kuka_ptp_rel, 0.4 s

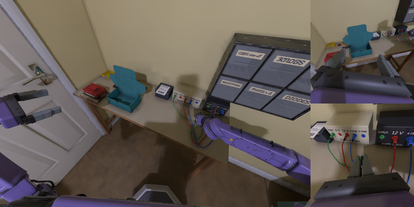R joints 55 70 107 129 -3 74 56, 548 -244 864, 82 -3 -57, -4 -100 0, 10. L joints 5 35 -120 127 52 122 -80, 388 432 1097, 81 -49 -32, -58 -77 -28, 94. Torso joints 670. Base. Camera 130 5 1386, 69 4 -73, 6 -100 0

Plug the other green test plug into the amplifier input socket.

R: PTP_REL {A1 2.39, A2 -4.86, A3 -0.98, A4 -9.96, A5 -3.54, A6 8.56, A7 2.07}
R: GRIP(0.0)
